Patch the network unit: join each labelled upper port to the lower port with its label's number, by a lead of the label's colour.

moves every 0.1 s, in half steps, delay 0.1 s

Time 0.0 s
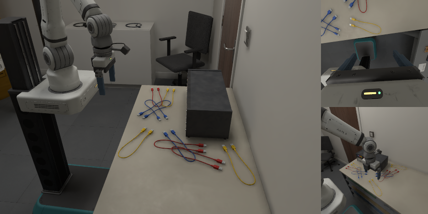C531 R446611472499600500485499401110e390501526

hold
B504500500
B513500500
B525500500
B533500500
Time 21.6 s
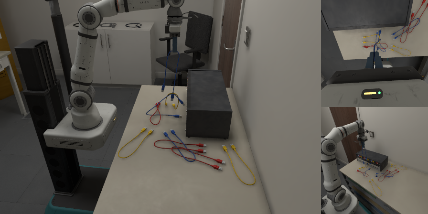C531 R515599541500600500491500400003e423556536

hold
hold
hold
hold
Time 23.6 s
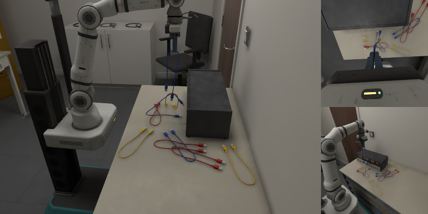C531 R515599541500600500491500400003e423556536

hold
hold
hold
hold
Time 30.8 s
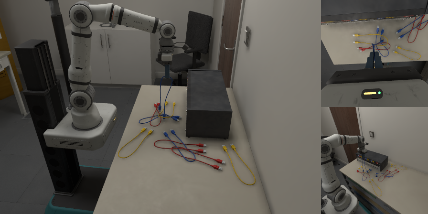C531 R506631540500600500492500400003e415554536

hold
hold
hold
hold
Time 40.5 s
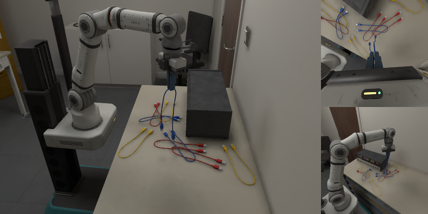C531 R507611462498600499557501418003e431561513

R508504397498466501500
R508506397497466499500
R506508396499464498500
R505508398500462500500
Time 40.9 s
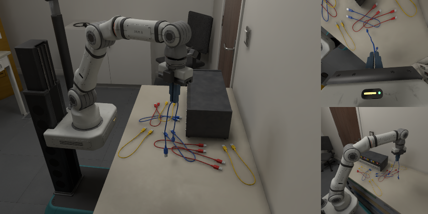C531 R509612439498600499576501435003e440569500

R505514398500462500500
R505522404500464500500
R502530419502470499500
R494544455500482500500
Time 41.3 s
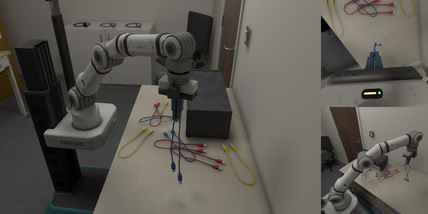C531 R510615418498600499591501458003e449584483

R480558489499492498500
R457564516499494498500
R440572523500494500500
R428572526500494500500
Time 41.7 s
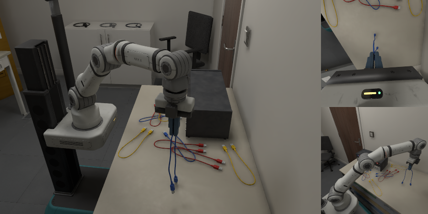C531 R505627413499600499595501467003e445581482

R425566527500494500500
R421564529500492500500
R423566528500490500500
R425566527501490502500
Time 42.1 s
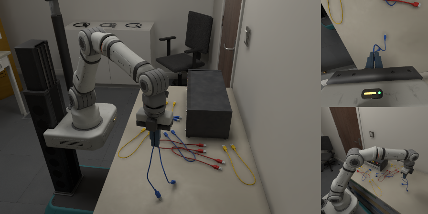C531 R490642419499600499596501473003e433569491

R427568527501488502500
R430574525501486502500
R434578524500486500500
R439582521500484500500
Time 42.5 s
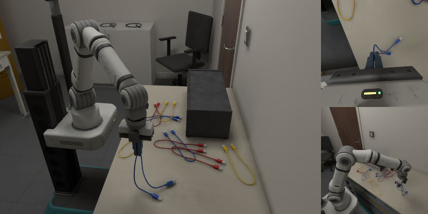C531 R474657425498600500598501482003e425564496

R445584519500482500500
R451586517498482501500
R454586515498484501500
R462572514500488500500
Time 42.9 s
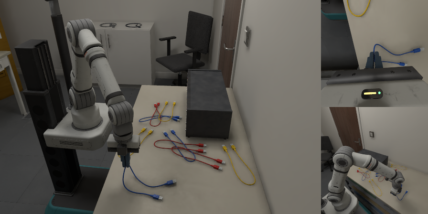C531 R462675429499600499600501494003e422564495

R472552510500492500500
R485526506
R496508502501498502500
hold
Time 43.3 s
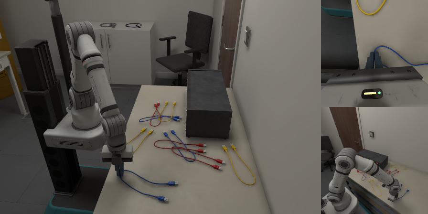C531 R456687431499600499600501501003e423565492

R500498500500500500500
hold
hold
hold
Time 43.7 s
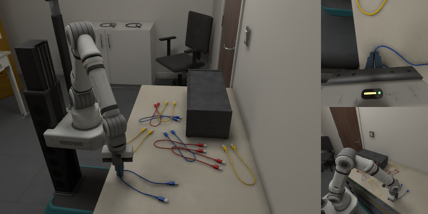C531 R456687431498600499600502501003e423566492

R500500500500500500521
hold
hold
hold
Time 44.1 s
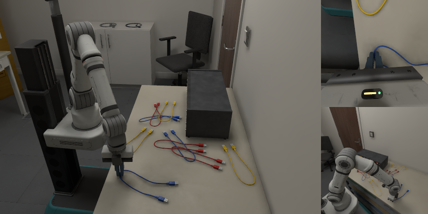C531 R456687431498600499600502501009e423566492

hold
hold
R500496500
R502474504
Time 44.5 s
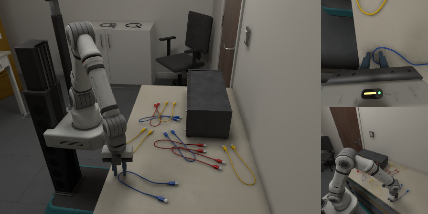C531 R456687431498600499600502501024e423566492

R504452516502500499506
R512448549509502501500
R522460584515504500500
R530474613520504500500
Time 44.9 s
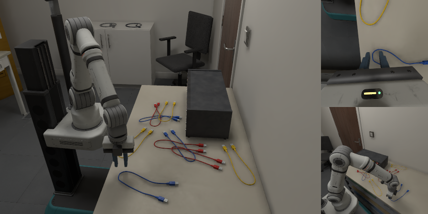C531 R458678438498600503600502500030e420562498

R534484627522504500500
R534492631523506499500
R535494633523506499500
R536496632523504499500
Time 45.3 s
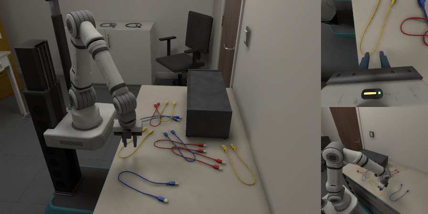C531 R465675465499598518600502496030e419558509

R536498632524504496500
R536498632524506496500
R535498633523506499500
R536498632523504499500
